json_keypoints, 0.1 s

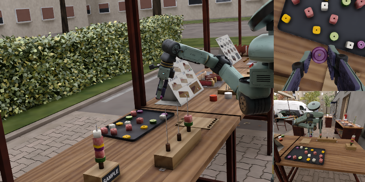R 677 57 1008, 29 7 -95, 24 -97 0, 34. Base. Camera -79 1475 1437, 52 -82 -24, -86 -51 -9
{"arm": {"points": [641.7, 48.9, 1122.3, 670.3, 83.4, 1007.7, 683.2, 30.9, 1007.9]}, "base": [0.0, 0.0, 0.000]}

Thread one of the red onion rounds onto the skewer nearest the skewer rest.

{"arm": {"points": [601.5, 70.9, 1151.7, 631.0, 91.8, 1036.8, 637.4, 72.8, 1036.8]}, "base": [-0.1, 0.1, 0.000]}
